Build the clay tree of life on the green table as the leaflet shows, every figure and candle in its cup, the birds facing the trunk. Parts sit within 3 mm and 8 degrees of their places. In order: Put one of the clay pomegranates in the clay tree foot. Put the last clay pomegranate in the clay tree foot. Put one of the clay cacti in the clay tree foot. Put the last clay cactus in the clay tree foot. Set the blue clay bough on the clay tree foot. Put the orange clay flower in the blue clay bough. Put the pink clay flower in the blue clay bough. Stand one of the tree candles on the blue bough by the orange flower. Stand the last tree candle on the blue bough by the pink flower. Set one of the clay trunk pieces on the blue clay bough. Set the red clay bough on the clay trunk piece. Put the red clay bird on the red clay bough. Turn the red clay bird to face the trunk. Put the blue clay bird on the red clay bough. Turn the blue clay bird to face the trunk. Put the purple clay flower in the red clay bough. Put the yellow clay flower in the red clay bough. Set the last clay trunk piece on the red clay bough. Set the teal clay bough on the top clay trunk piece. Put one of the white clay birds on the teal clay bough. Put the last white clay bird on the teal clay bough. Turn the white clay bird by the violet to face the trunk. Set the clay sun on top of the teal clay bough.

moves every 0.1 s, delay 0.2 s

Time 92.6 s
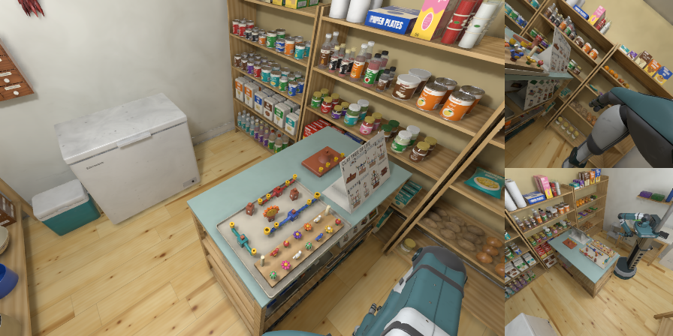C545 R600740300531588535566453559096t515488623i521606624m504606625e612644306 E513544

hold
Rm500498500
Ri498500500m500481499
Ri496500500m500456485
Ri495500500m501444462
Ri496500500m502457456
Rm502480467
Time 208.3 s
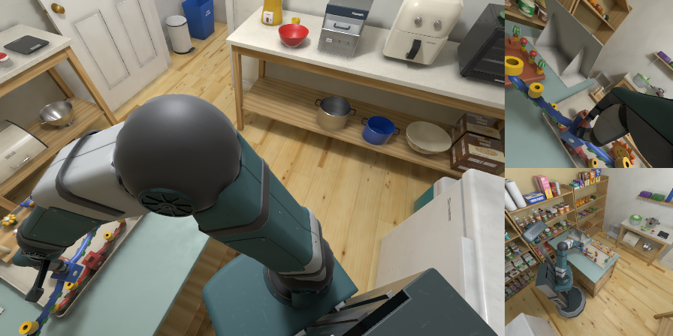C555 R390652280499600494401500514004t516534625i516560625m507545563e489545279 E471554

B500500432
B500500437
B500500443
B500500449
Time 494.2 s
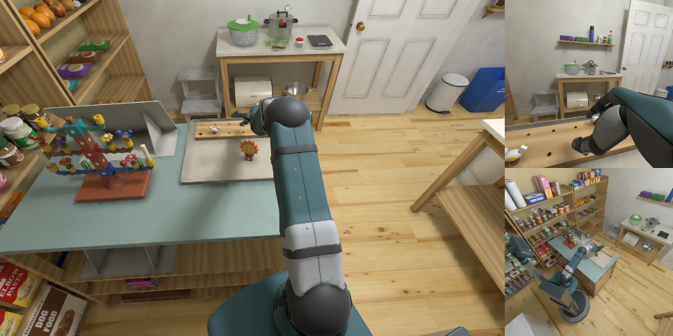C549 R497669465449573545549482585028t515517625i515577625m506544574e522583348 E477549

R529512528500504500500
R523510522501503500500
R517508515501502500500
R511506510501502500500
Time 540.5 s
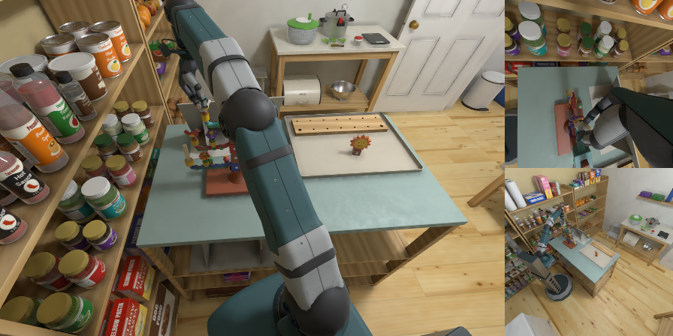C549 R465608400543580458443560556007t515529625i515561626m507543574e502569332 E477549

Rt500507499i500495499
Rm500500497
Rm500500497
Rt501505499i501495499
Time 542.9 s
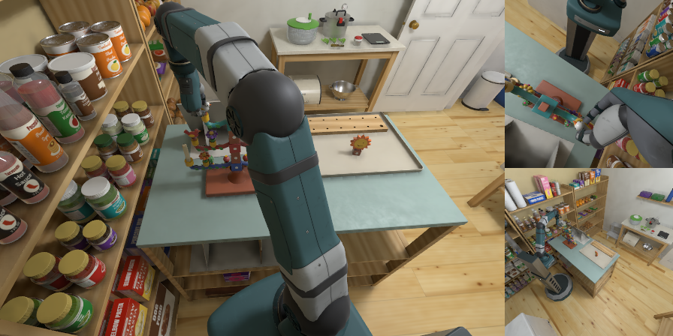C549 R467608397505580560494560420006t516530625i516560626m507544568e508552313 E477549

R500500500
hold
hold
hold
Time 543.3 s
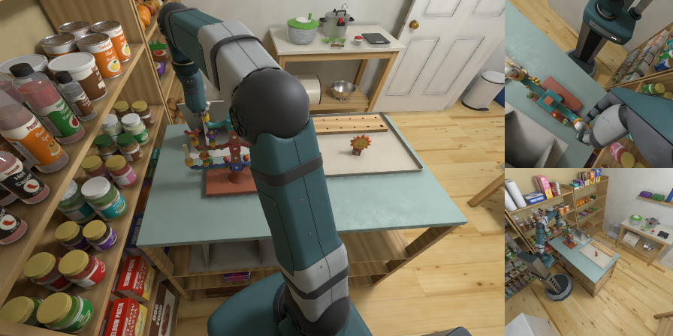C549 R467608397497580560504560420006t516530625i516560626m507544568e509551311 E477549

R500500502
R500500503
hold
hold
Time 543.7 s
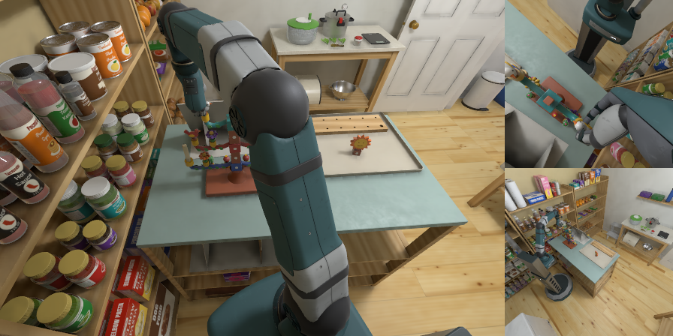C549 R467608397497580560504560420006t516530625i516560626m507544568e509551312 E477549

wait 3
Rt500503499i500497499
Rt500501500i500500501
Rt500498500i500502500
Rt500496500i500504500
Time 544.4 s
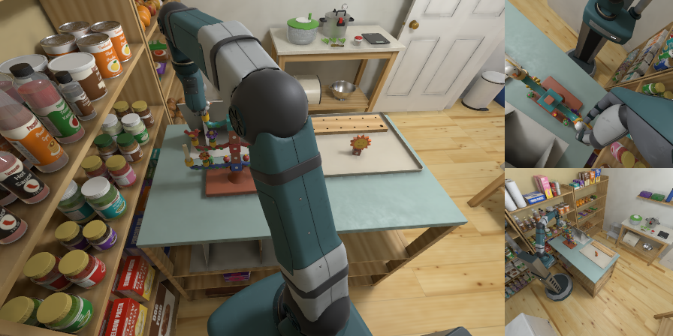C549 R467608398497580560504560420007t515530625i516560626m507544568e509551312 E477549

Rt500489500i500512499m500500502
Rt500487500i500516499m500499503
Rt500492499i500511499m500499504
Rt500497500m499500504
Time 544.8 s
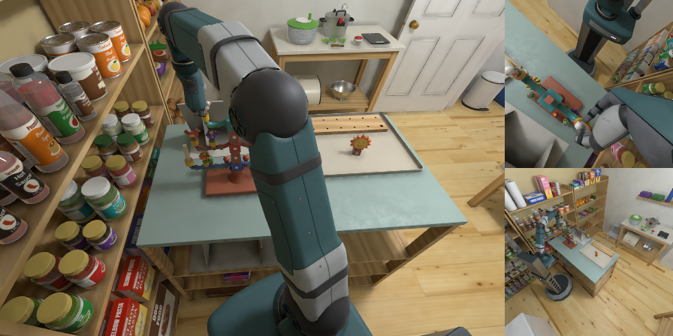C549 R467608398497580560504560420017t515524625i516568626m507543569e509551312 E477549

Rm499501503
Rm500501502
R500495500
R500487500m500500501
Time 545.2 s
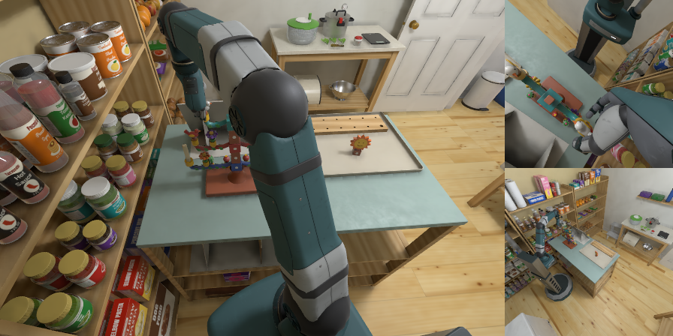C549 R467608398497580560504560420026t515518625i516576625m506543573e509551312 E477549

R499483498501502500500
R497484493501505501500
R494490487502510502500
R492498482503513503500
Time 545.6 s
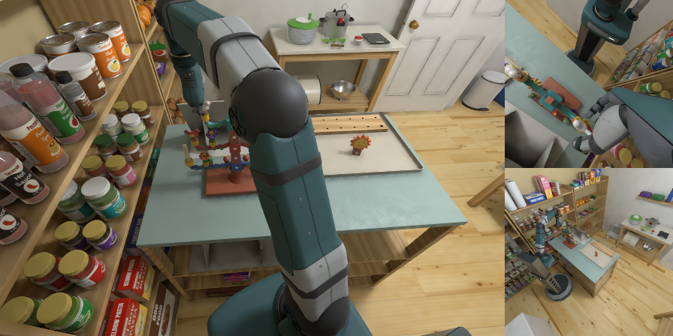C549 R467603397498580560503561420026t515518625i516576625m506543574e509551312 E477549

R491506479504515503500
R491509478503516504500
R491511479503516504500
R491512479503516505500
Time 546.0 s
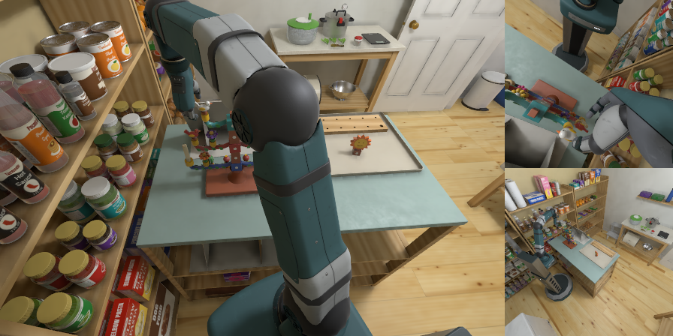C549 R464602389507577564484564425026t515518625i516576625m506543574e510547306 E477549

R490512478503516505500
R490512478502516505500
R490513479501516505500
R490514479501516506500
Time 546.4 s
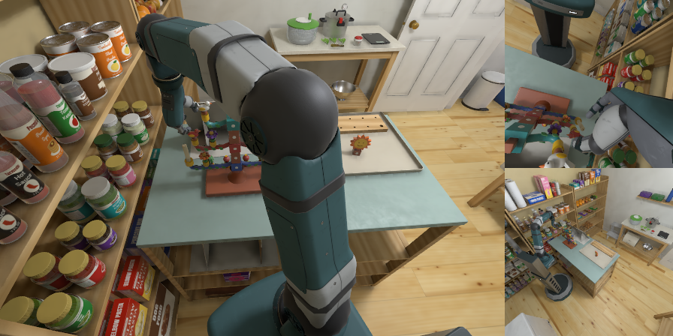C549 R460607381517575564462565434026t515518625i516576625m506543574e513544298 E477549

R490514479501516506500
R490513478501516507500
R490514479501515507500
R490514479500515507500
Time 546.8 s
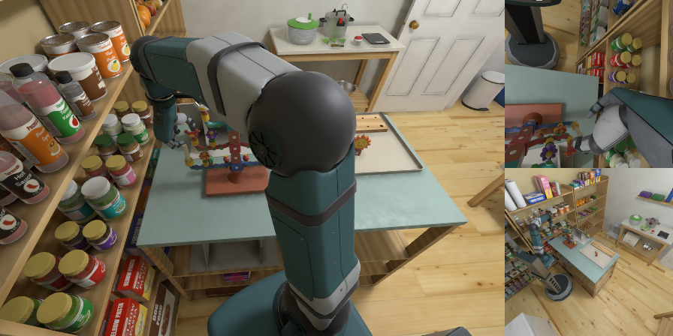C549 R457613373525575561445563445026t515518625i516576625m506543574e515542293 E477549

R490515480500515507500
R491514481500514507500
R493515484499511506500
R495516488499508504500
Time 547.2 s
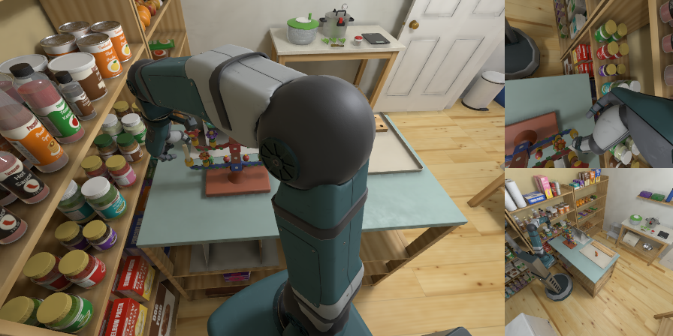C549 R453620364531578554426555462026t515518625i516576625m506543574e517541288 E477549

R496515493
R498512497500501501500
R499508498
hold
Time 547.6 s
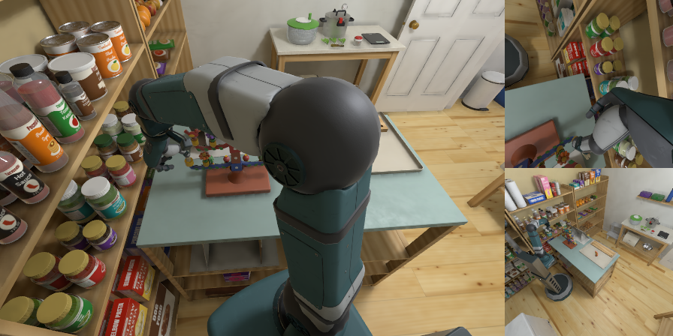C549 R452626359532580550420551469026t515518625i516576625m506543574e517540287 E477549

hold
hold
B500500498
B498500491
B495500480
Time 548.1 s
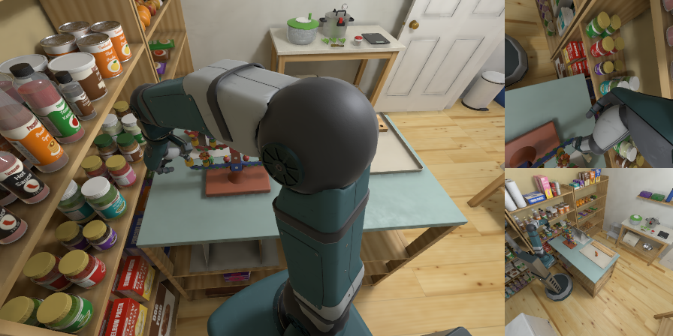C549 R451627359532580551420551469026t515518625i516576625m506543574e517541287 E477549

R501500500 B491500468
B489500458
R501500501500501500500 B487501449
B485501441
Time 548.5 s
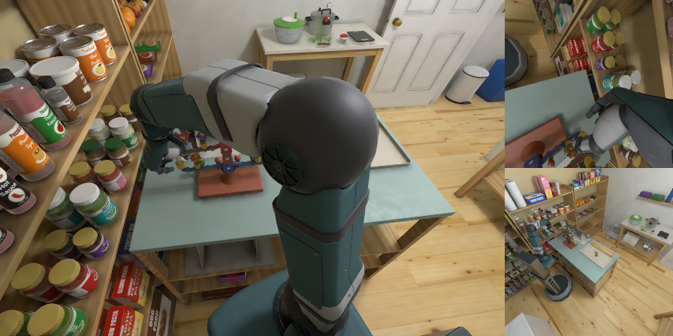C549 R452628359532580551420551469026t515518625i516576625m506543574e517540287 E477549

B482501435
R501499499 B481501429
B480501423
B479502420
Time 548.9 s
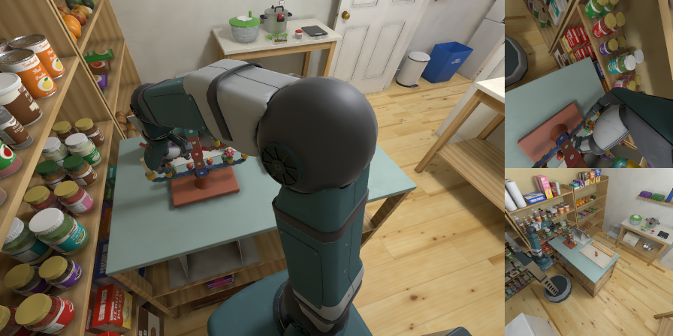C549 R452628359532580550420551470026t515518625i516576625m506543574e516541288 E477549

B478502418
B478502418
B479502419
R500500501 B479502421
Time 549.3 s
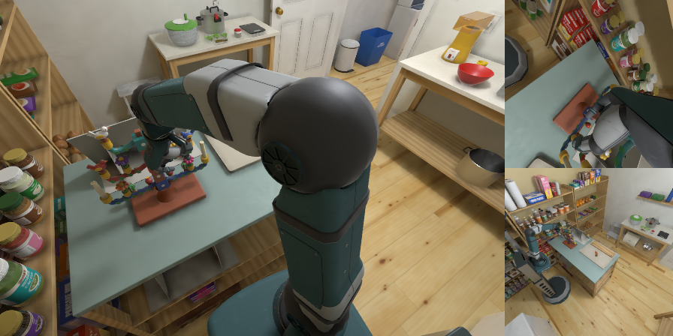C549 R452627359532580550420551470026t515518625i516576625m506543574e516541288 E477549

B480502426
B481501431
B483501438
B485501445
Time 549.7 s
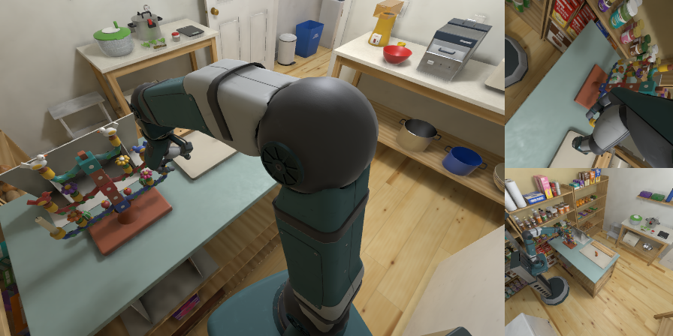C549 R452627359532580550420551470026t515518625i516576625m506543574e516541288 E477549

R500500500 B488501453
B491501463
R499500500 B493501473
B495501483
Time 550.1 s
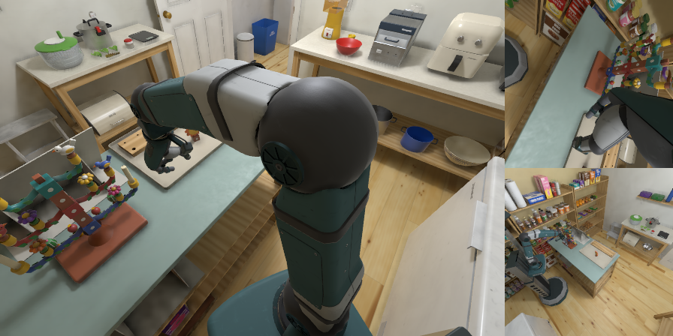C549 R452627359532580550419551470026t515518625i516576625m506543574e516541287 E477549

R499500499 B499500492
B508500489
B521500475
R500501504 B535499457
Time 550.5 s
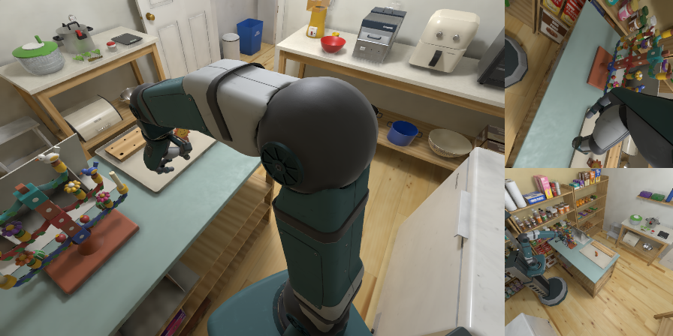C549 R451627359532580550419551470026t515518625i516576625m506543574e517541287 E477549

B546498441
R501501503 B553497432
B556497429
B555497431
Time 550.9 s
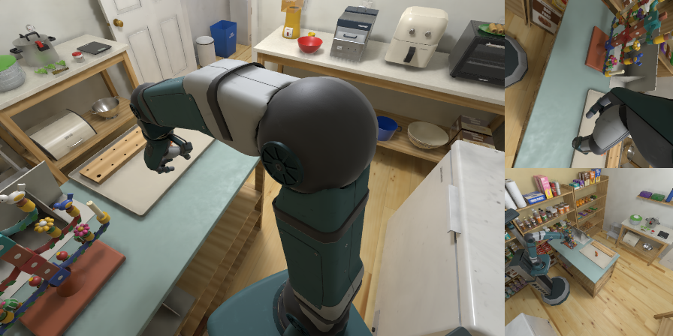C549 R452627359532580550420551470026t515518625i516576625m506543574e518541284 E477549

B550497437
B541498447
B530498462
R501499497 B516499479
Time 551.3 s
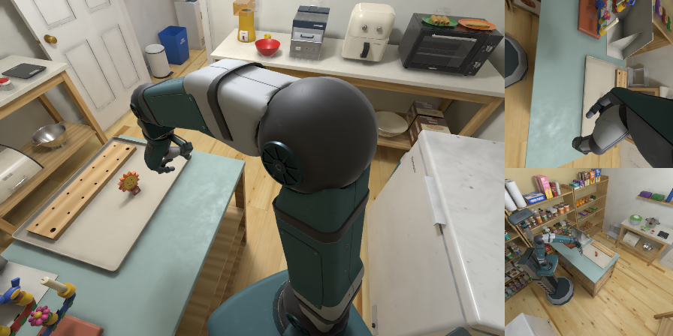C549 R452628359532580550420551470026t515518625i516576625m506543574e518541284 E477549

R500499497
hold
hold
hold
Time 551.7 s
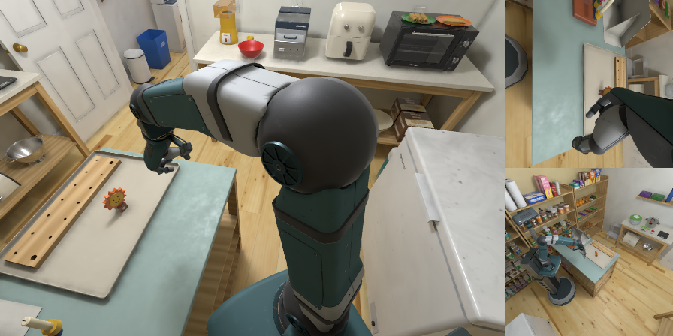C549 R452628359532581550420551469026t515518625i516576625m506543574e517541287 E477549

hold
hold
hold
hold
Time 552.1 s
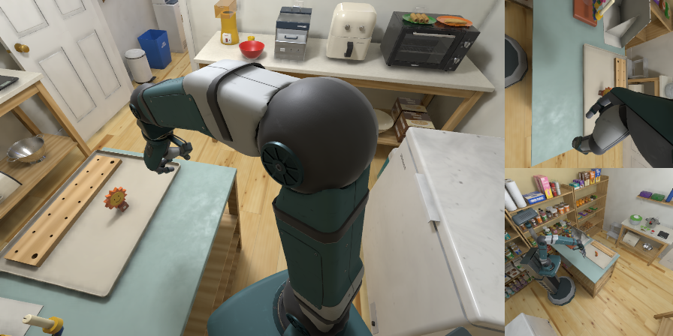C549 R452627359532580550420551470026t515518625i516576625m506543574e517541287 E477549

R499501501
R491505501500503502500
R481509502499507504500
R471515504499511506500
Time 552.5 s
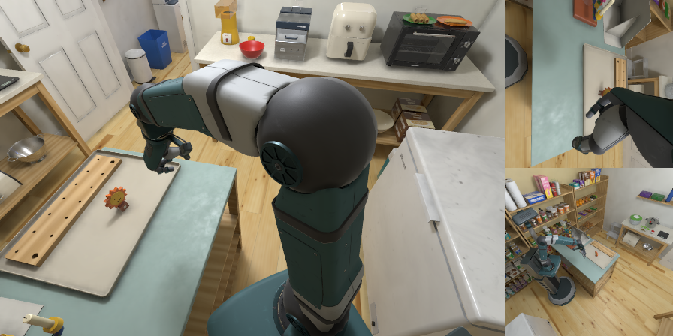C549 R451628359532581550419551470026t515518625i516576625m506543574e517541287 E477549

R464518505499513508500
R460520505498514509500
R458521505497515510500
R458521504497515510500
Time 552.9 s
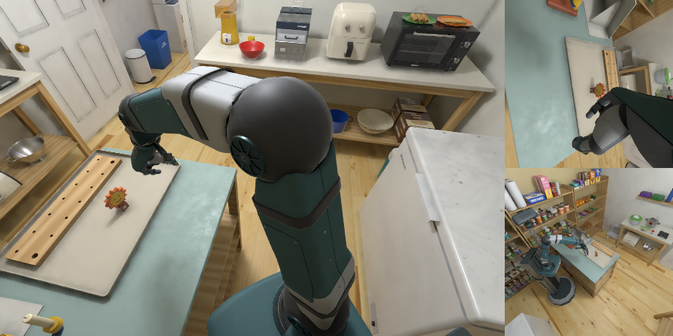C549 R439634361532584543411542483026t515518625i516576625m506543574e510543292 E477549

R459521504497515510500
R459520504497515511500
R459520504496515511500
R460520504496515511500
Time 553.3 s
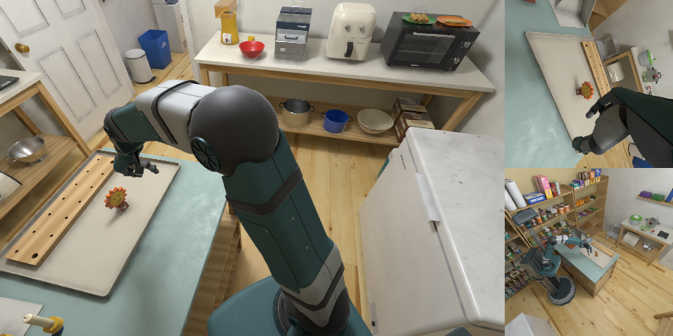C549 R421644363529590532404530502026t515518625i516576625m506543574e499549299 E477549

R461520505496515511500
R462520505495515511500
R462520504495514511500
R462520504495514511500
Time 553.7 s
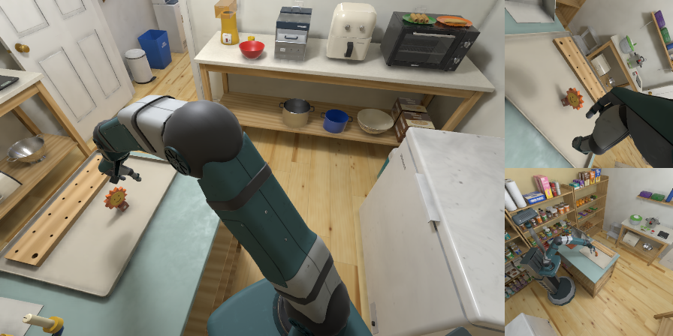C549 R404652365521596520404516522026t515518625i516576625m506543574e488557305 E477549

R463520504495513510500
R468518504495512509500
R474515504496510508500
R481511502497507507500
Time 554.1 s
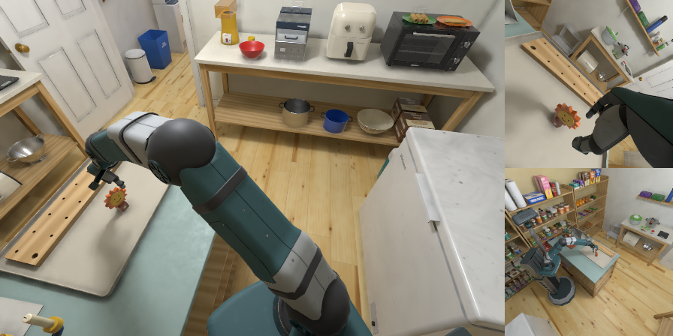C549 R389661366510599509409506540026t515518625i516576625m506543574e479567309 E477549

R487509501498505505500
R493506500
R497506500
R499504500
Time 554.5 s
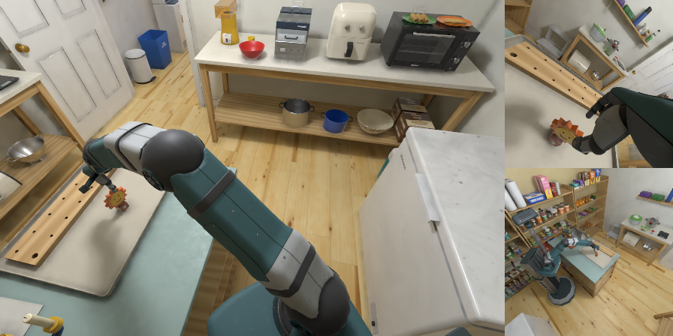C549 R381666367503600504413501549026t515518625i516576625m506543574e474574311 E477549

R499503500
hold
hold
hold
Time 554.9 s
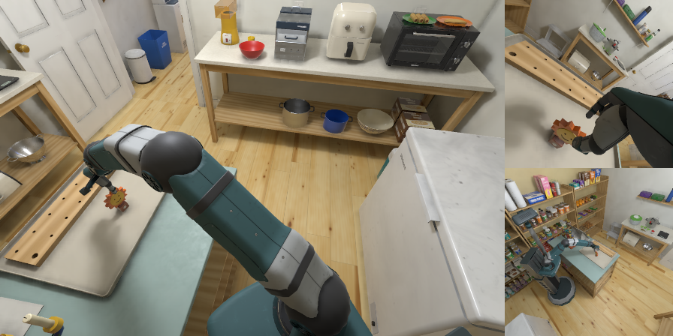C549 R380667367503600504413500549026t515518625i516576625m506543574e473575311 E477549

R501509500501499500500t500503499i500499500
R501519500501498500500t500506499i500496500m500500498
R500523500501498499500t500502499i500499500m501500500
R500520501t500504500i500497500m500500498
R501515500500500500500t499500500i500499500m500500501
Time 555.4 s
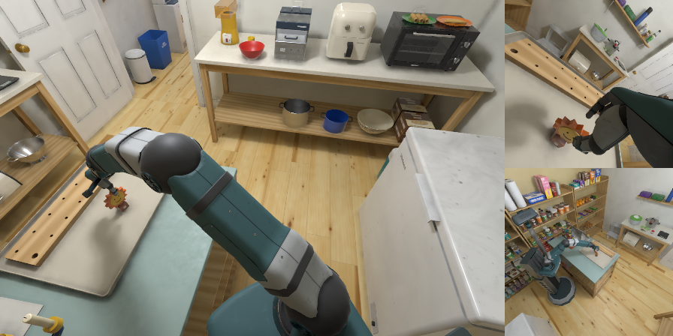C549 R380670367502600505412500548025t515520624i516575625m506543574e472577312 E477549

R501509500t500503500i500496500m500500499
R500504500t500501500i500499500m500500501
Rt500498500i499500500m500500501
hold
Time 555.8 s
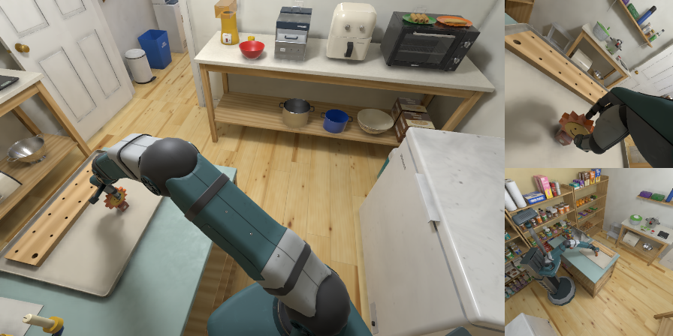C549 R381677367503600505412500547019t515523624i516572625m506543573e470580313 E477549

hold
Rt500504500i500496500
hold
hold
